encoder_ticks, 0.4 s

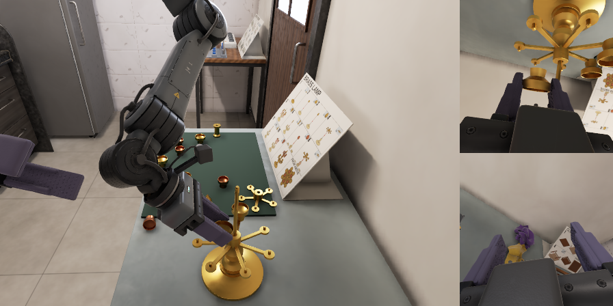R joints -38 12 3 134 -22 -11 -40, 398 -170 430, 89 42 -17, 38 -48 79, 94. L joints 37 11 -89 79 -8 -91 -51, 458 48 189, 56 41 -73, -63 78 -4, 38. Torso joints 725. Base. Camera 651 -263 597, -42 72 -55, 85 52 3
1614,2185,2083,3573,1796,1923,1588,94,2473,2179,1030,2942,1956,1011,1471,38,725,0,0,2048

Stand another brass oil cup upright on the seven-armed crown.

1613,2186,2083,3573,1796,1923,1588,94,2526,2111,991,2788,1939,1090,1451,0,725,0,0,2048
